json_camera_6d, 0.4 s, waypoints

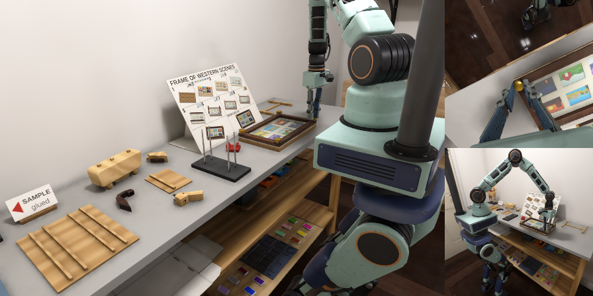R 386 -144 1261, 6 91 42, -80 29 -53, 24. Base. Camera 477, -6 -91 -41
{"arm": {"position": [0.386, -0.144, 1.261], "rotation": [0.603, 0.299, -0.740, -0.796, 0.294, -0.529], "gripper": 0.024}, "base": [0.000, 0.000, 0.000]}

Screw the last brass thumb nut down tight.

{"arm": {"position": [0.387, -0.144, 1.260], "rotation": [0.820, 0.192, -0.539, -0.569, 0.372, -0.734], "gripper": 0.039}, "base": [0.000, 0.000, 0.000]}
